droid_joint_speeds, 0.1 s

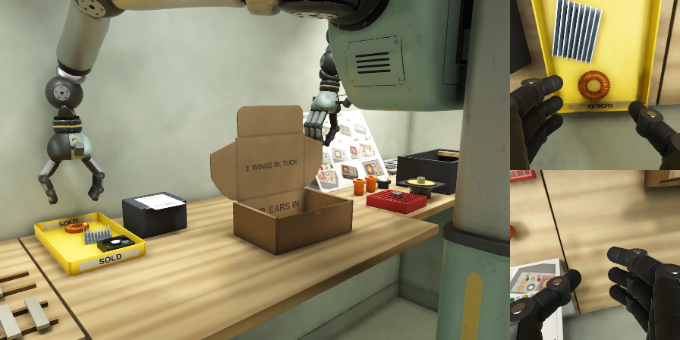R joints 114 54 -118 118 -68 11 66, 469 -241 191, 1 15 -99, 4 99 15, 27, tips 0 -24 145, 23 21 146, 0 21 146, -23 22 147. L joints 96 37 -126 55 -65 22 15, 643 429 98, 0 0 -100, 10 99 0, 68, tips 0 45 145, 23 -41 147, 0 -41 147, -23 -42 146. Torso joints 771. Base. Camera -300 655 321, 76 -62 -19, -63 -77 0

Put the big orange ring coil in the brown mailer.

[0.06, 0.01, 0.03, 0.03, -0.05, 0.05, 0.03, 0.78, 0.000, 0.000, 0.000, 0.000, 0.000, 0.000, 0.000, 0.000, 0.000, 0.000, 0.000, 0.000, 0.07, -0.07, -0.16, -0.03, 0.05, 0.10, 0.05, 0.46, 0.000, 0.000, 0.000, 0.000, 0.000, 0.000, 0.000, 0.000, 0.000, 0.000, 0.000, 0.000, -0.027, 0.000, 0.000, 0.00]
